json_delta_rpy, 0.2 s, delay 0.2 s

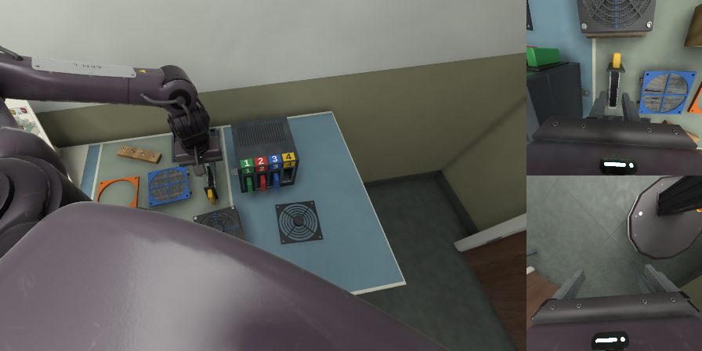R 63 -367 770, 0 0 -100, 0 100 0, 110. L 359 352 887, 1 0 -100, -62 78 0, 28. Base. Head 29 60. Camera 110 33 1503, 44 24 -87, 48 -88 0

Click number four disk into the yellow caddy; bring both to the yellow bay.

{"left": {"position": {"x": 30.4, "y": 32.3, "z": 4.9}}}
